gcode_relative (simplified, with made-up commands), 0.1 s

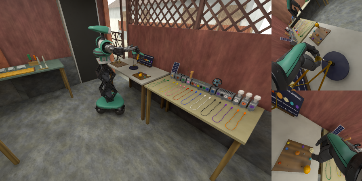R 500 -316 1071, 0 0 -100, 100 2 0, 20, tips 15 22 125, 15 72 125, 6 43 74, -10 40 66, -21 39 60. L 533 63 993, 2 -4 -100, 6 100 -4, 15, tips 15 -33 124, 24 -62 125, 7 -63 125, -10 -42 56, -22 -42 51. Base. Camera -320 -1976 1659, 34 78 -53, 92 -40 -1

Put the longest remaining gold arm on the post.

T1 G91 G1 X0.0 Y0.0 Z0.0 A0.0 B0.0 C0.0 S20.1
T2 G91 G1 X-1.2 Y-0.1 Z-1.4 A0.0 B0.0 C0.0 S0.4
